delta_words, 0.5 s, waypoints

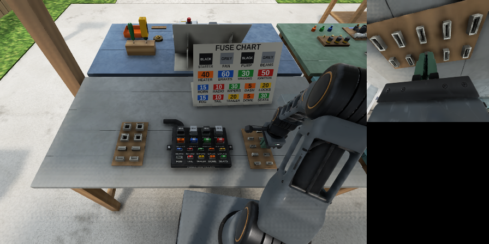R 358 672 372, 0 100 1, 0 -1 100, 5. Base. Head 8 54. Camera 703, 0 81 59, 100 0 0

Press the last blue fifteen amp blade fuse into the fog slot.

R left 1 up 12 tipaway 0 close 5 B500500500 E500500
